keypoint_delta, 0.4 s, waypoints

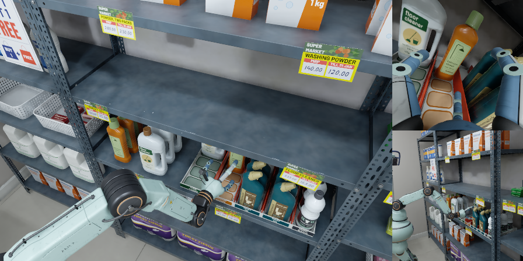R 119 930 744, 53 0 85, 85 3 -53, 131, tips 0 -68 147, 66 38 146, -66 39 146. Base. Camera 1071, 0 69 72, 100 0 0

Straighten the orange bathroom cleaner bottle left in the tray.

R533502514498500503504500495t500500500i500501500m501500500 B500500500
